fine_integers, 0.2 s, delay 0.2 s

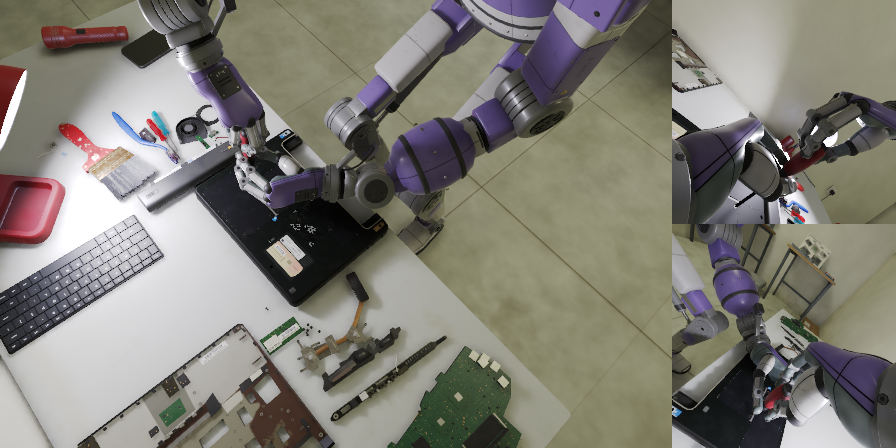R 422 -81 157, 3 2 -100, -5 100 2, 11, tips 15 35 123, 24 63 125, 6 59 124, -10 43 55. L 425 -82 107, 21 -98 -2, -98 -21 -5, 10, tips 16 -30 125, 21 -54 126, 4 -55 125, -9 -35 99. Base. Camera 655 340 788, -35 -30 -89, -76 65 8
42219,-8113,15738,-756,31101,340,1133,1483,3481,12263,2385,6292,12513,573,5937,12362,-1027,4317,5546,42512,-8182,10686,13584,-11529,13888,956,1552,-2989,12483,2105,-5417,12569,393,-5474,12532,-919,-3500,9904,0,0,0

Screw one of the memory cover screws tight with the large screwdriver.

41758,-8255,15328,9476,29774,509,49,1987,5980,11162,2083,4292,11712,573,5031,11961,-1023,4234,5591,42528,-8189,10673,13588,-11511,13897,991,1549,-2989,12482,2105,-5397,12562,394,-5480,12530,-920,-3509,9905,1,21,0
